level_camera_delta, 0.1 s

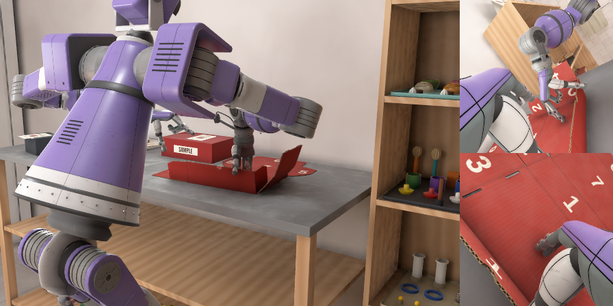R 29 391 1445, -9 90 -42, 18 43 88, 96, tips 14 -18 121, 24 106 124, 6 105 126, -10 40 66. L -168 288 1520, 53 85 -7, -84 53 12, 70, tips 16 12 123, 16 -102 125, 6 -44 74, -10 -40 66. Base. Camera 433, 0 21 98, 100 -1 0

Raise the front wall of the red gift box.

R502522498498500501497t501508503i500495501m500497499r500500500 L501506502500500500484t499485501i499509500m500500500r500500500 B500500500
